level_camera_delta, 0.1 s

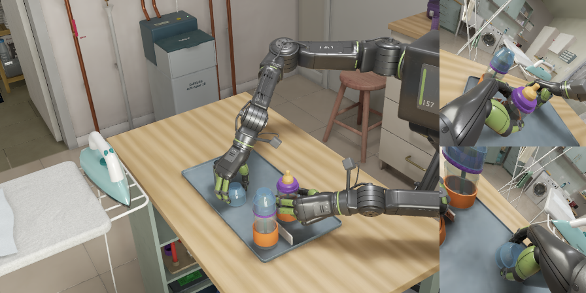R -31 924 1190, 0 100 -1, -76 0 -65, 53, tips 15 9 125, 24 77 125, 7 77 126, -10 40 66, -21 39 59. L 110 878 1103, -52 34 79, 84 0 55, 48, tips 15 -12 124, 23 -75 126, 7 -76 126, -10 -43 56, -22 -42 51. Base. Camera 1774, -4 54 84, 100 8 0

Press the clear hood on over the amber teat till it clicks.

R500479499500500500485t500506500i500499500m500498499r500500499l500500500 L500500500500500500486t504459488i498521495m499521493r500500500l500500500 B500500500
